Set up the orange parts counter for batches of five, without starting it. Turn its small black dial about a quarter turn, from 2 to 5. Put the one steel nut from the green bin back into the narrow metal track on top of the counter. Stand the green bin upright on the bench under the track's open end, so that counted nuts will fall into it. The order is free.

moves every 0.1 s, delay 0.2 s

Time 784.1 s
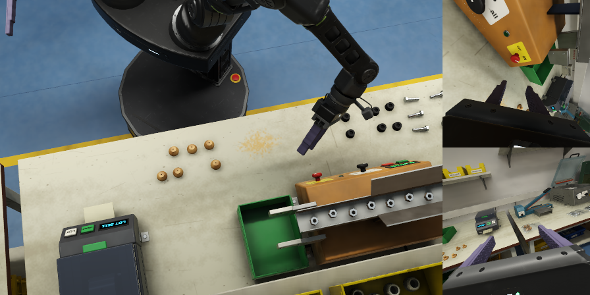C570 R352764421499528404400496500110e405687519 L568803358457571444452429448050e536701411

L510499508498488513500e517510503
L511500506498487513500e516509507
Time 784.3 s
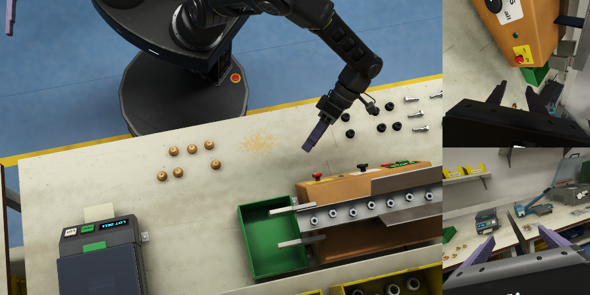C570 R352764421499528404400496500110e405687519 L570803359455565439465424445050e540703411

L511500504498487513500e517507512
L511500504498487513500e516506515
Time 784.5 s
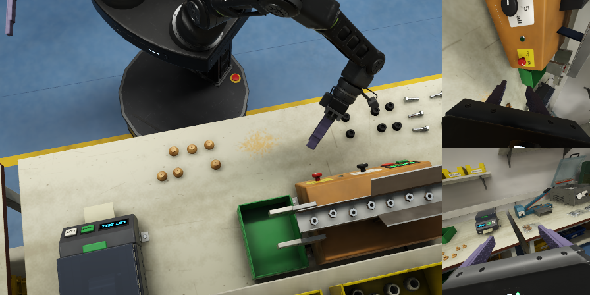C570 R352764421499528404400496500110e405687519 L573803361455560434478421443050e544705413

L511499503498487512500e514505515
L511500503499486512500e512505513
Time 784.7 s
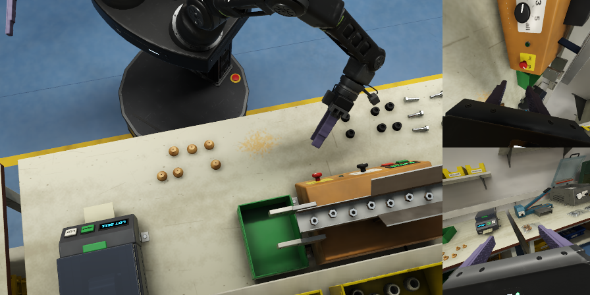C570 R352764421499528404400496500110e405687519 L575803361456555429492419442050e547706416

L512501502499486512500e511505511
L512501501499486512500e511505511
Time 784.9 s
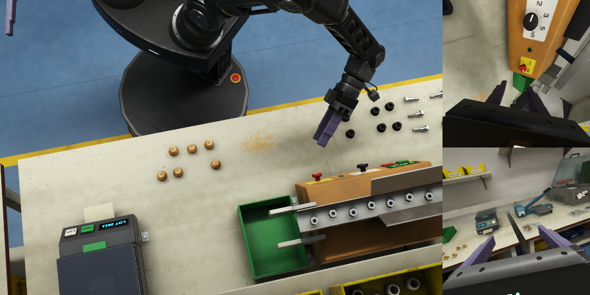C570 R352764421499528404400496500110e405687519 L579803362459549423510418443050e550707419

L513501500499486512500e509504511
L513502500499486511500e508504512
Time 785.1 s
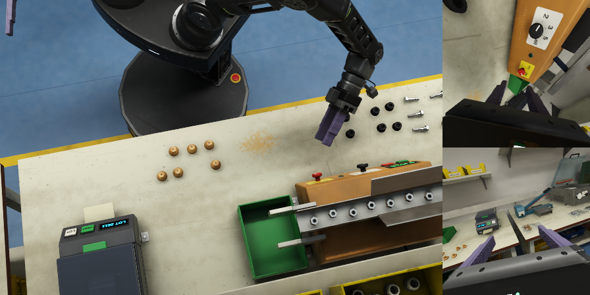C570 R352764421499528404400496500110e405687519 L582804362463545419523420445050e553708421

L513502500499486511500e507504510
L513501500498485511500
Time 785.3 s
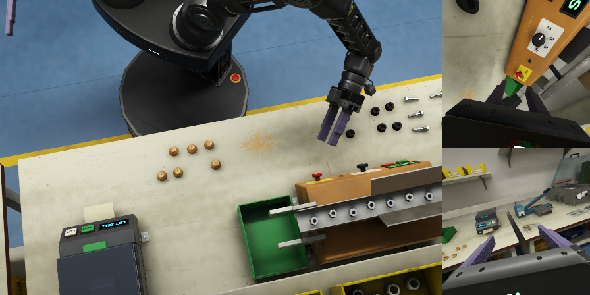C570 R352764421499528404400496500110e405687519 L585804362468542415536422449050e555709423

L513502499499485511500
L513502499499486511500
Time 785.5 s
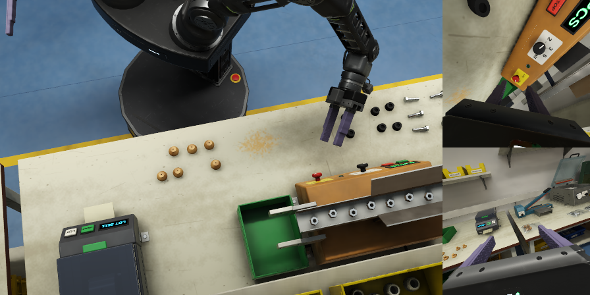C570 R352764422499528404400496500110e405687519 L588805362474538411549426454050e556710425

L513502500499486512500
L513502500499485512500
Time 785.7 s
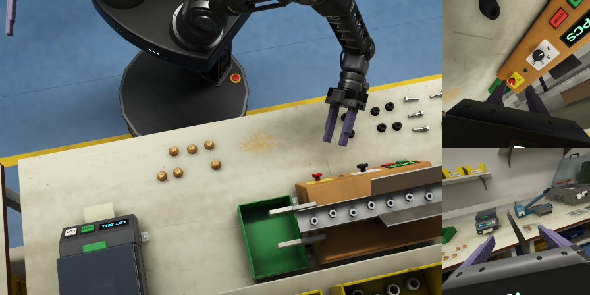C570 R352764421499528404400496500110e405687519 L591805361481536409559430460050e557711425

L514502500499485511500
L514502500499486511500
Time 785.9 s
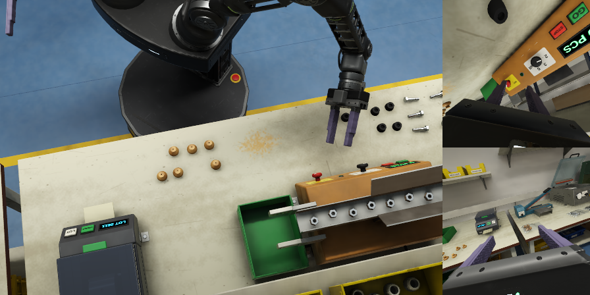C570 R352764421499528404400496500110e405687519 L593806361486535407568435465050e557711425

L513502500499486511500
L513502500499485511500
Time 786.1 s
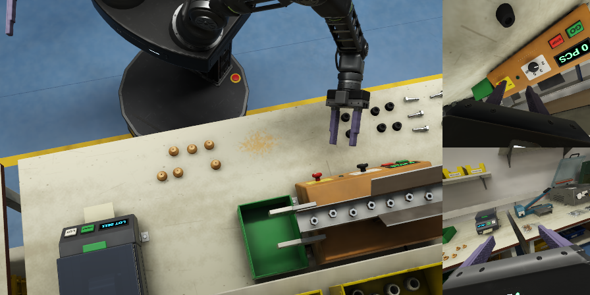C570 R352764421499528404400496500110e405687519 L596806361493533406576441474050e557711425

L513503501500485511500
L513503500500486511500
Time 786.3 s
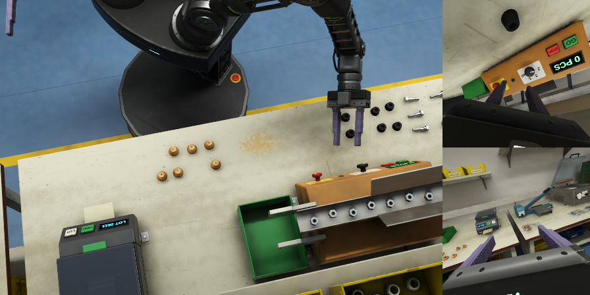C570 R352764421499528404400496500110e405687519 L599807361501532405584448483050e557711425

L513503500499486511500
L511502501499488509500
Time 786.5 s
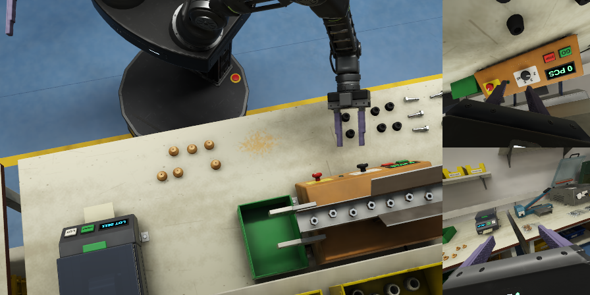C570 R352764421499528404400496500110e405687519 L603808361510533406590458495050e557711425

L508501501499491507500
L504500500500495504500
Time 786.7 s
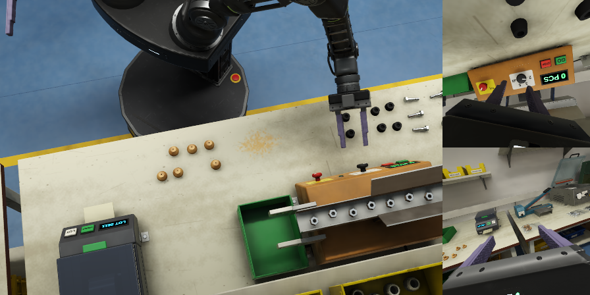C570 R352764421499528404400496500110e405687519 L606809361516534407593464504050e556710425

hold
L500499500500499500500
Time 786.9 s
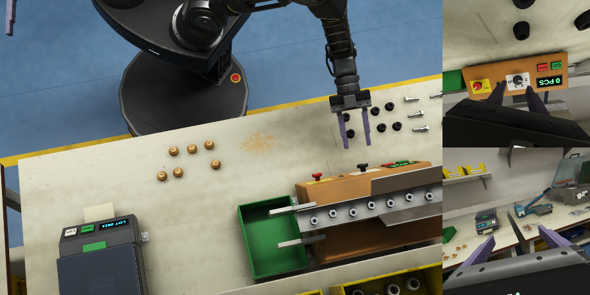C570 R352764421499528404400496500110e405687519 L607809361519534408594468508050e556710425

hold
hold
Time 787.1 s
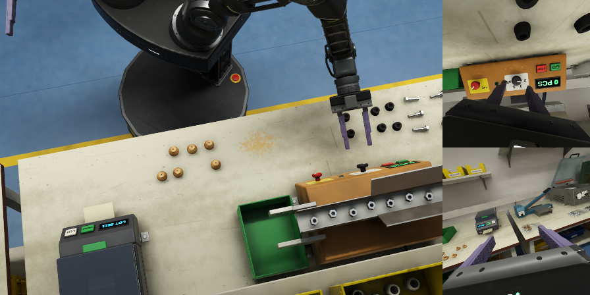C570 R352764421499528404400496500110e405687519 L607809361519534408594468508050e556710424

hold
hold
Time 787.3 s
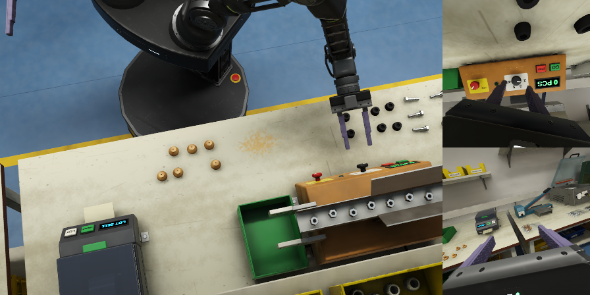C570 R352764421499528404400496500110e405687519 L607809361520534408594468509050e556710424

hold
L500500500
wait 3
L502503491500500500497
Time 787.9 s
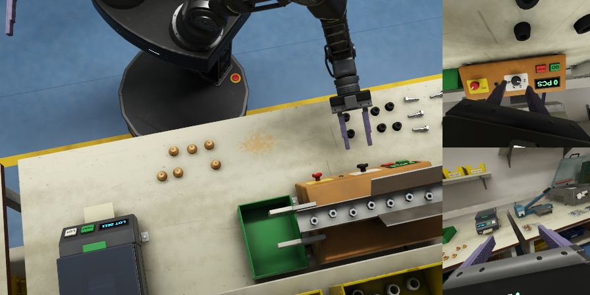C570 R352764421499528404400496500110e405687519 L607809361520534408594468509050e556710424

L504507480500500500497
L505510473
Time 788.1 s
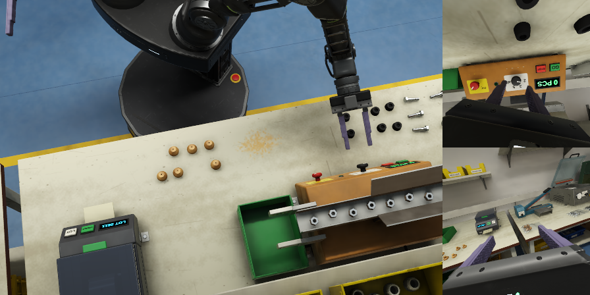C570 R352764422499528404400496500110e405687519 L608810359520534408594468509050e556711424

L506510473500499499500
L505508478
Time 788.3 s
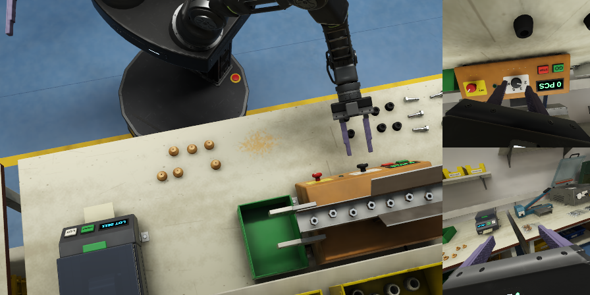C570 R352764421499528404400496500110e405687519 L609812353520534408594468508047e558713422

L503505485
L501502492
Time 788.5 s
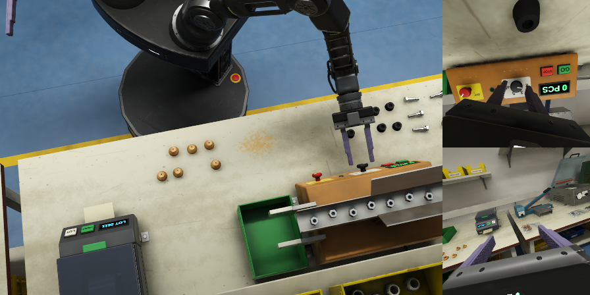C570 R352764421499528404400496500110e405687519 L610814348520534408594468509047e559716420

hold
hold
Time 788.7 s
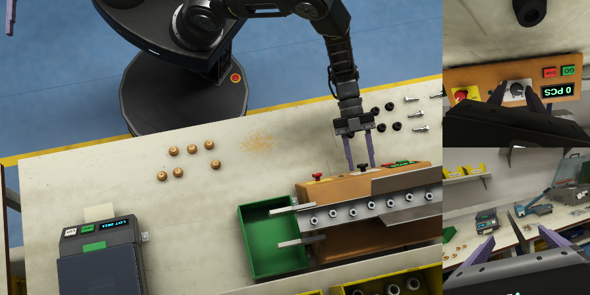C570 R352764421499528404400496500110e405687519 L610815346521534408594468509047e559716419

L499499501500500500493
hold
hold
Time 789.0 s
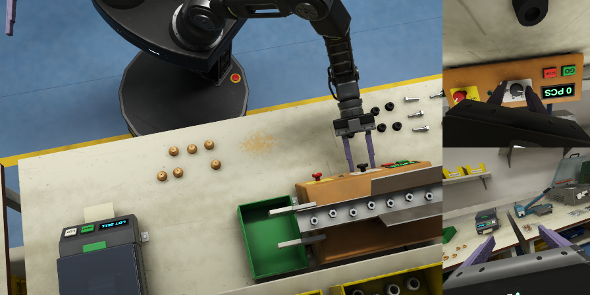C570 R352764421499528404400496500110e405687519 L610815346521534408594468509047e559716419

hold
L500499500500500500493
L500499500500500500493
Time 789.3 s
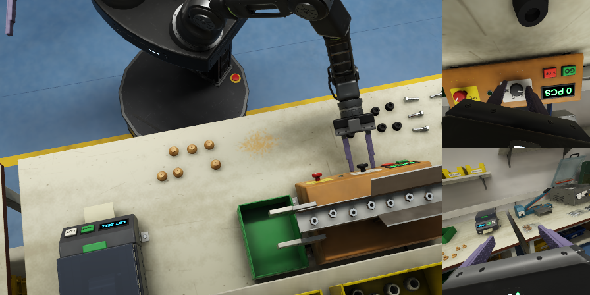C570 R352764421499528404400496500110e405687519 L610815346521534408594468509040e559716419

L499499500500500500493
L499499500500500500493
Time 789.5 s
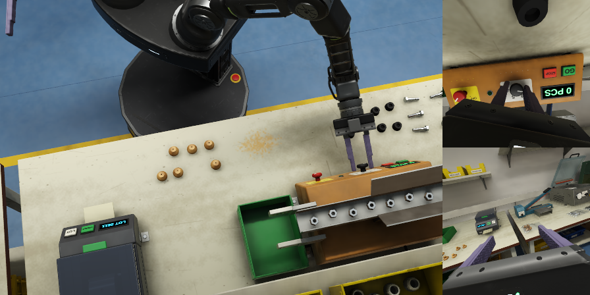C570 R352764421499528404400496500110e405687519 L610815346521534408594468509033e559716419

hold
hold
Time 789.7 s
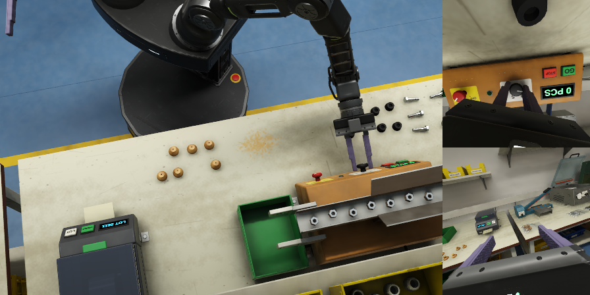C570 R352764421499528404400496500110e405687519 L610815346521534408594468509032e559716419

L499499500501501497493
L499499500505507482504
L499499500509513467500
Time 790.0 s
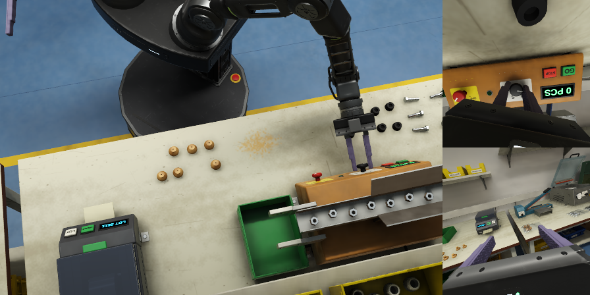C570 R352764421499528404400496500110e405687519 L610815346521534408594466508032e559716419

L499499500510515460500
L499499500511516459500
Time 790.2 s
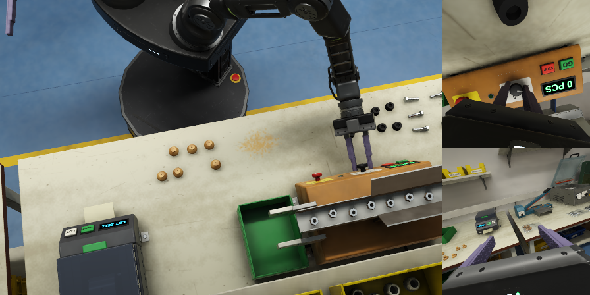C570 R352764421499528404400496500110e405687519 L611815346521534408578438494031e559716419

L499500500511516458500
L498500500511516459500
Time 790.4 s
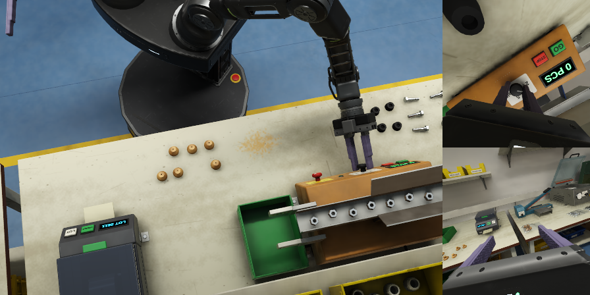C570 R352764421499528404400496500110e405687519 L611815346521534408553417481032e558716418

L498500501511516459500
L498500501511516459500
